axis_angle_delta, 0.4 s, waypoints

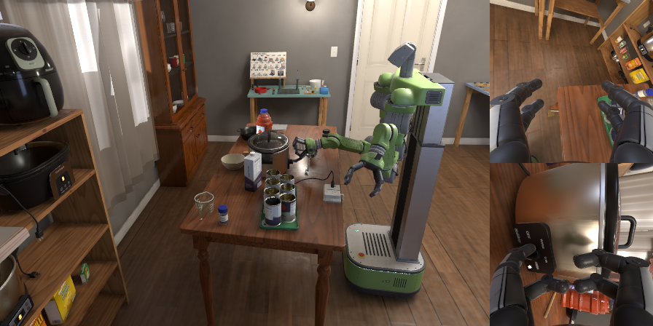R 601 -7 119, 97 7 -25, 25 -3 97, 58, tips 18 -63 146, 18 11 109, -18 11 108, -18 -11 108. L 281 626 238, 38 60 -70, 92 -17 35, 91, tips 18 54 146, 18 -53 147, -18 -54 147, -18 54 146. Base. Camera 481 1855 905, 19 -89 -42, -98 -20 -3

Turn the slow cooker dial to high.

right position: 0.1 -0.9 -0.1; gripper: 5.8; thumb: 0.0 0.0 0.0; index: 0.0 0.0 0.0; middle: 0.0 0.0 0.0; ring: 0.0 0.0 0.0
left position: 0.0 0.0 0.0; rotation: 0.99 0.15 0.00 0.1
base: 0.0 0.0 0.0
